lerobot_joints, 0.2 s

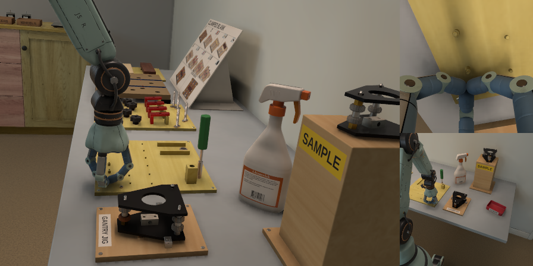R joints 1 17 123 0 29 56, 370 -6 6, -1 0 -100, 55 -84 0, 2, tips 0 -9 132, 8 4 132, -8 4 132. Torso joints 156. Base. Camera 204 -803 440, 41 84 -34, 91 -40 10
{"j1.pos": 0.8, "j2.pos": 17.1, "j3.pos": 123.1, "j4.pos": 0.0, "j5.pos": 29.0, "j6.pos": 56.0, "grip.pos": 1, "thumb_x.pos": 0.0, "thumb_y.pos": -9.2, "thumb_z.pos": 132.0, "index_x.pos": 7.9, "index_y.pos": 4.5, "index_z.pos": 132.4, "middle_x.pos": -7.6, "middle_y.pos": 4.5, "middle_z.pos": 132.4, "t1.pos": 156.2, "forward.pos": 0.0, "left.pos": 0.0, "turn_left.pos": 0.0}

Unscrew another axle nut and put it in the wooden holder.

{"j1.pos": 0.9, "j2.pos": 17.7, "j3.pos": 123.2, "j4.pos": 0.2, "j5.pos": 28.2, "j6.pos": 55.6, "grip.pos": 0, "thumb_x.pos": 0.0, "thumb_y.pos": -5.9, "thumb_z.pos": 129.8, "index_x.pos": 1.9, "index_y.pos": 0.6, "index_z.pos": 127.4, "middle_x.pos": -1.6, "middle_y.pos": 0.6, "middle_z.pos": 127.4, "t1.pos": 156.3, "forward.pos": 0.1, "left.pos": 0.2, "turn_left.pos": 0.0}
